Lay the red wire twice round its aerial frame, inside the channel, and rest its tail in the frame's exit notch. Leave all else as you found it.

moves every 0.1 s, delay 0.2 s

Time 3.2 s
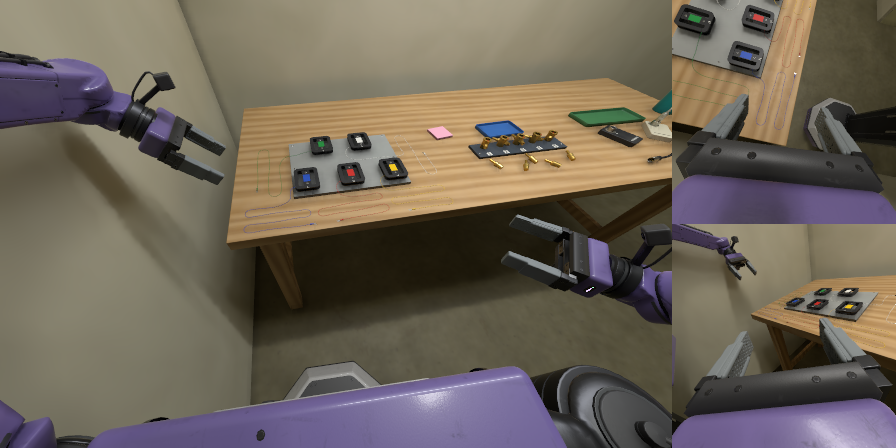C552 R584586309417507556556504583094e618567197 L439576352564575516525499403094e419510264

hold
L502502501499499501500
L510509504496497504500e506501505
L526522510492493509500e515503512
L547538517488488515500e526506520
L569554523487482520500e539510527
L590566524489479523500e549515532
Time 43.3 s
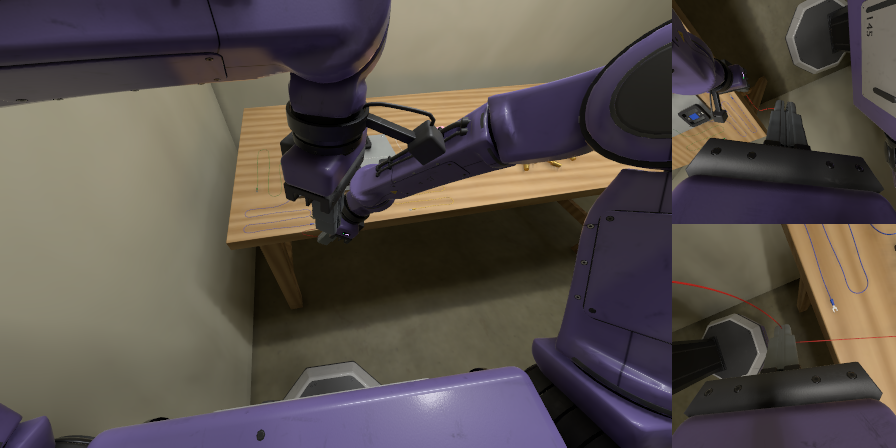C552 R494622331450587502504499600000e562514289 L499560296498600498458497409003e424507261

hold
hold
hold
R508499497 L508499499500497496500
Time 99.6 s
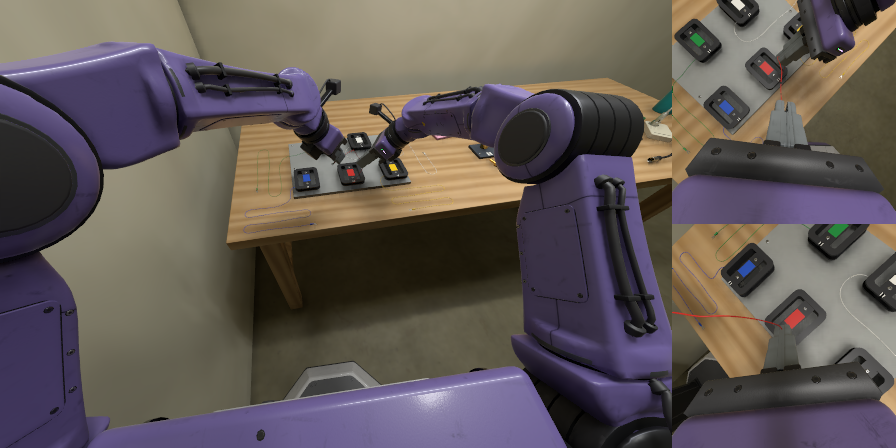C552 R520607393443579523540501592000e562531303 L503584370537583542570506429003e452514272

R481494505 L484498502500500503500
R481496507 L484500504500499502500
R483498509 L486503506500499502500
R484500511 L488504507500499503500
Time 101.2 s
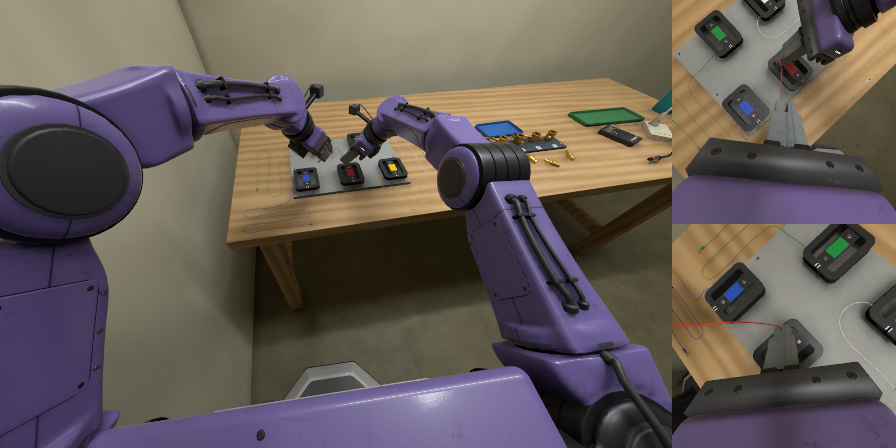C552 R509614405444579523539502592000e553551312 L494591381533583545575506434003e450520280

hold
hold
R499500503
R499500503
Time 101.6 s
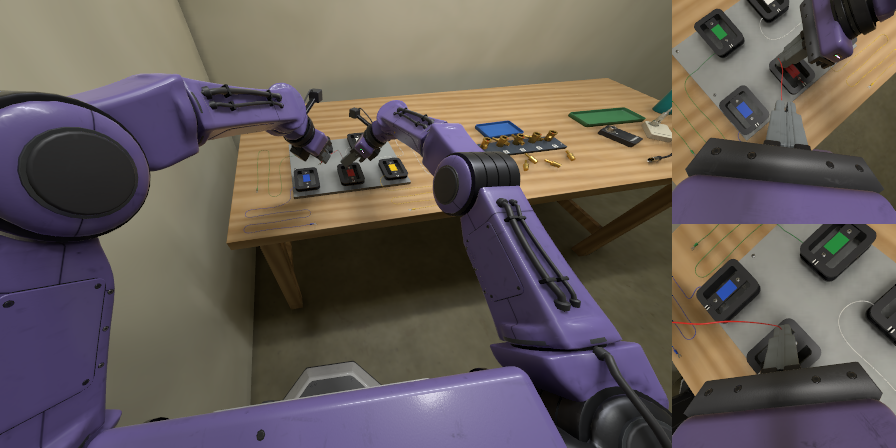C552 R509616406443579523540502592000e553555313 L495593382534582546577504436003e450521281

hold
hold
L499501501
hold
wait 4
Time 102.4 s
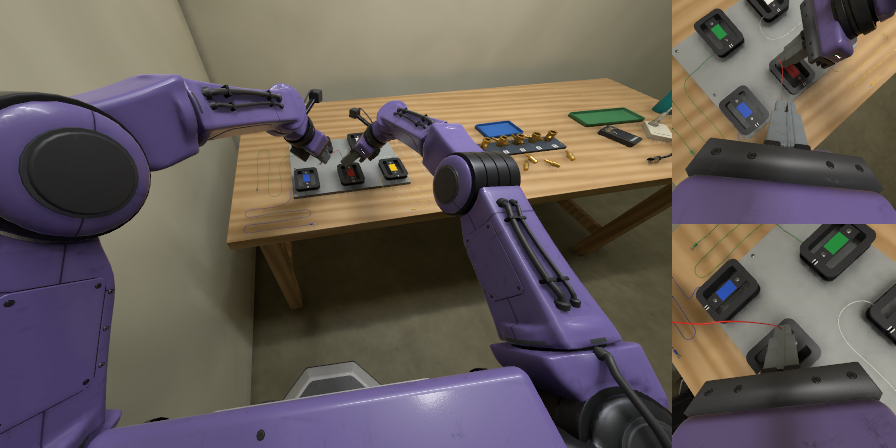C552 R509616406443579523540502592000e553555313 L495593382534582546577504436003e450522281

R499502503
R499504504
R499507504
R499508504
R499506502
R499504501
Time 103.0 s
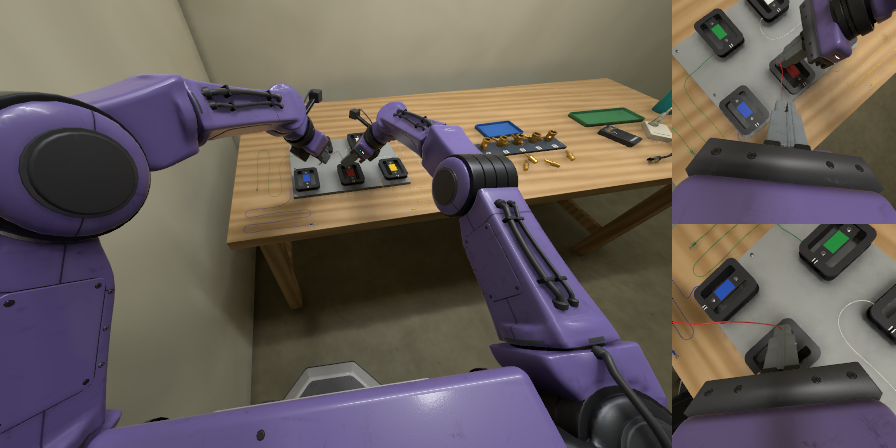C552 R509617407443579523540501592000e553556313 L495593382534582546577504436003e450522281

R499502500
R500502500501500500514
hold
R500502500500500500500
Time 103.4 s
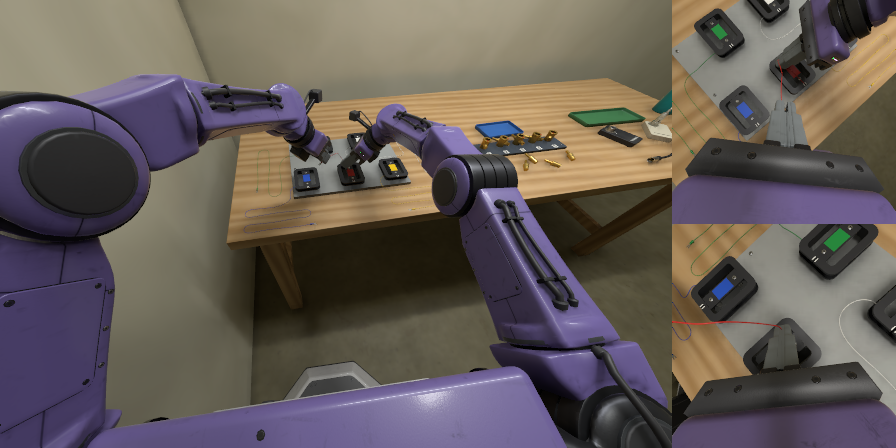C552 R509618407443579524540501592000e553556313 L495593382534582546577504436003e450522281

hold
R501498499 L501501500
R508490497 L507510498499500500500
R517480494 L514522496497499501500
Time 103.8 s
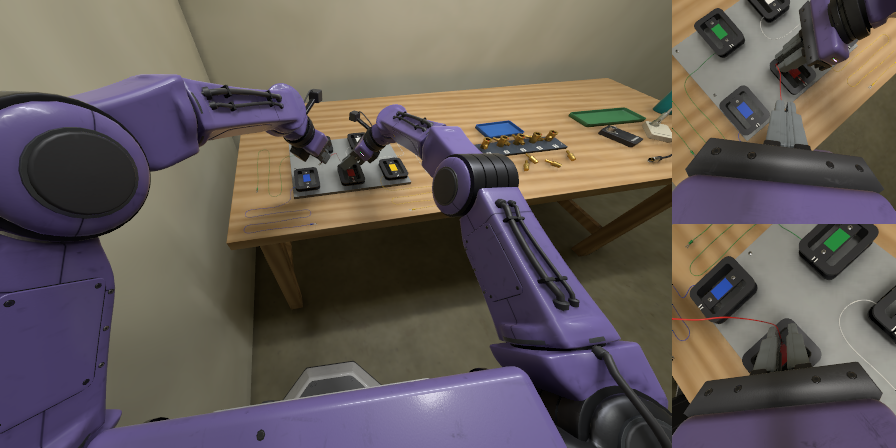C552 R509619407443579524540501592014e553556313 L495594382534582546577504436003e450522281

R529469491 L520534494496499501500
R539463488 L522543494496499501500
R546460487 L520548494496499501500
R550460487 L517551495497499501500e511525514
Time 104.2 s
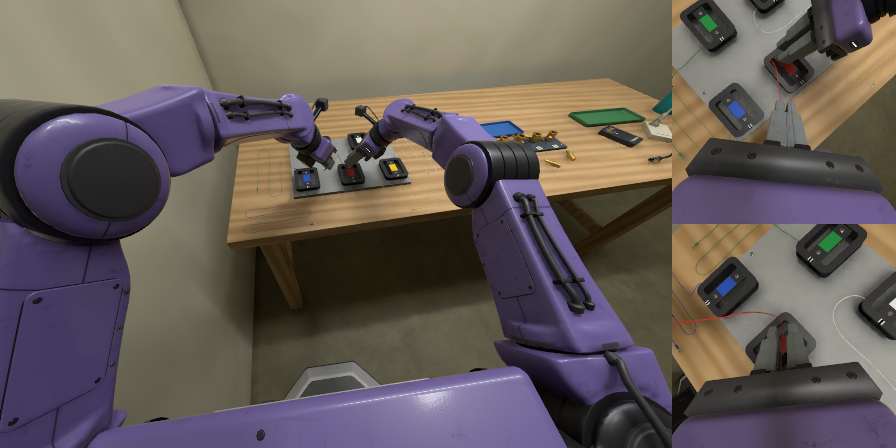C552 R513614405443579524540501592014e556550311 L498598381534583545577503436003e453524282

R551462488 L514552495496499501500e507527515
R551465489 L511552496496499501500e505528516
R544472491 L508547497e505526514
R535479493 L505540498498499501500e504522511
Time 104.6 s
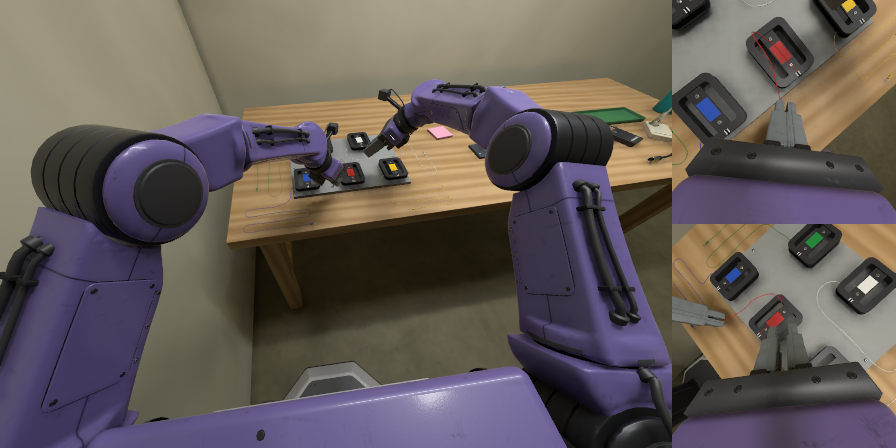C552 R529601401443578525540500592014e564538307 L504615379532585541578501437003e457530286

R522487495 L502527499e503515507
hold
L500506500
hold
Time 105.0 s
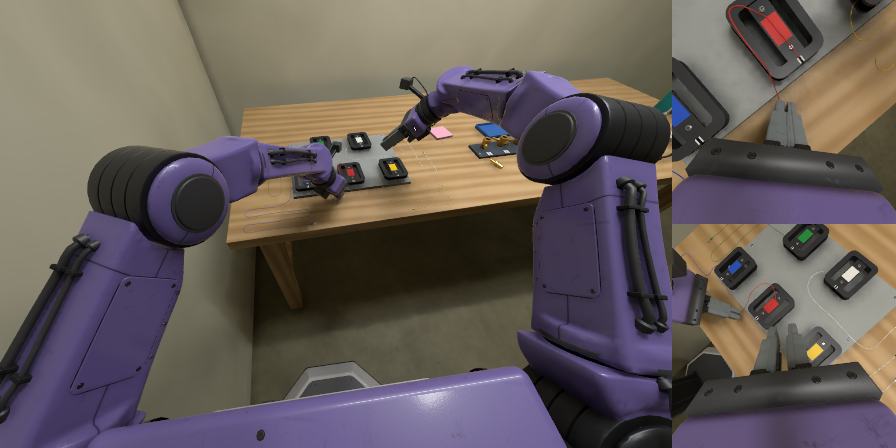C552 R539594399443579524540501592014e570533304 L505627379531587539578500438003e458538290

hold
hold
R500500500 L500500500500500500511
hold
hold
